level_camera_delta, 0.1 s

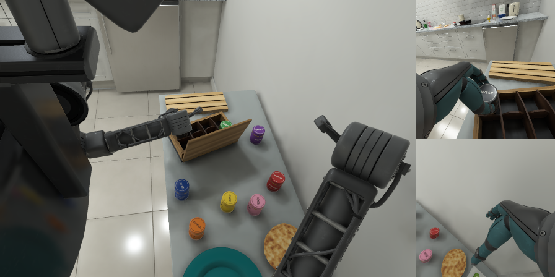R 337 459 274, 4 99 10, 92 -7 39, 96, tips 15 -12 123, 21 106 124, 4 106 125, -13 107 122. L -45 826 712, 29 91 29, 68 1 -73, 47, tips 14 -13 124, 24 -75 126, 6 -76 125, -11 -43 55. Base. Camera 943, 7 79 61, 100 -8 0

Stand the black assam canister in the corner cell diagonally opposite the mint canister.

R500500500 L500524500500500500485t502485498i499508499m500508498r500500500 B500500500
